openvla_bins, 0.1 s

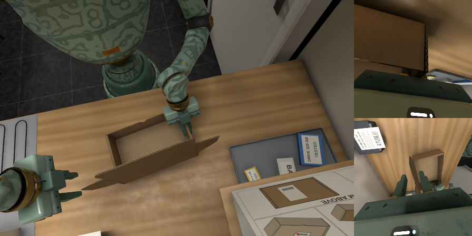R -235 152 489, 23 25 94, -34 -88 32, 33. L 36 47 764, 23 73 65, 93 -35 7, 9. Base. Camera 1578, -6 -33 -94

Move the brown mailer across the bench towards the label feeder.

128 128 128 128 128 128 76 128 128 128 128 128 128 0 129 129 127
